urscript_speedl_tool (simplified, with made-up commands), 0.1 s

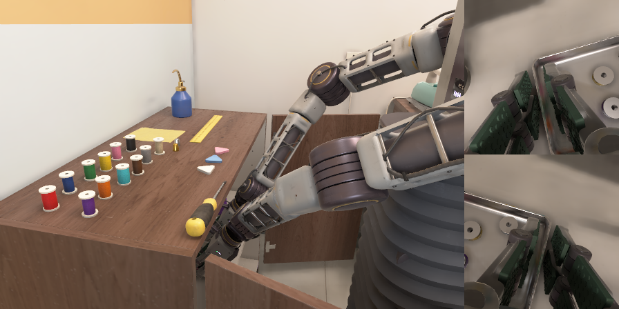R -59 667 919, -59 80 12, 22 1 98, 17. L -89 667 773, -60 78 14, 23 0 97, 17. Camera 1160, 1 37 93, 100 -1 0

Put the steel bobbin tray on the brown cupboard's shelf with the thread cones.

right: speedl(in_tool([0.030, -0.004, -0.075, 0.00, 0.00, 0.00]), a=5)
right: rq_move(216)
left: speedl(in_tool([0.028, -0.005, -0.069, 0.00, 0.00, 0.00]), a=5)
left: rq_move(216)
